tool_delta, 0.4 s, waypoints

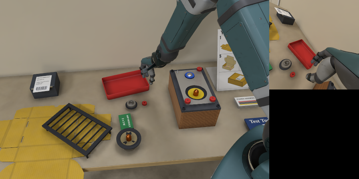R 38 679 777, 0 100 0, -42 0 91, 36, tips 14 21 124, 24 72 125, 7 73 125. Base. Camera 839, -2 69 72, 100 3 0

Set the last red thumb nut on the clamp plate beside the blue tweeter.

R517498607500501497501t500500500i500500500m500500500 B500500500
